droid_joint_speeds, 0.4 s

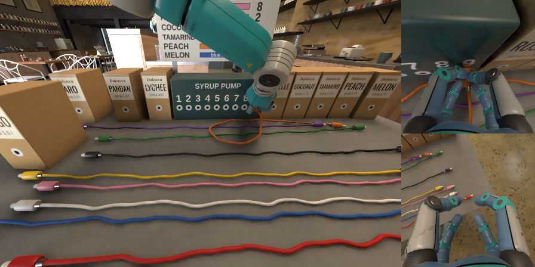R joints 92 106 -77 117 -86 61 -15, 467 -431 315, 59 6 -81, -49 -76 -42, 32, tips 0 -23 123, 23 0 123, 0 23 123, -23 0 123. L joints 89 19 -104 64 -133 58 70, 672 98 65, 73 17 -66, 67 -38 64, 10, tips 0 4 118, 10 0 121, 0 -19 123, -15 0 122. Torso joints 447. Base. Head 28 31. Camera 155 42 242, 75 40 -52, 47 -88 0

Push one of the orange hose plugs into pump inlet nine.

[0.00, 0.01, 0.00, 0.01, 0.00, 0.00, 0.00, 0.74, 0.000, 0.000, 0.000, 0.000, 0.000, 0.000, 0.000, 0.000, 0.000, 0.000, 0.000, 0.000, 0.03, 0.01, -0.02, 0.12, -0.01, 0.06, 0.09, 0.80, 0.000, 0.003, 0.002, 0.006, 0.000, 0.002, 0.000, -0.005, 0.003, -0.010, 0.000, 0.003, 0.001, 0.000, 0.000, 0.000, 0.00, 0.00]
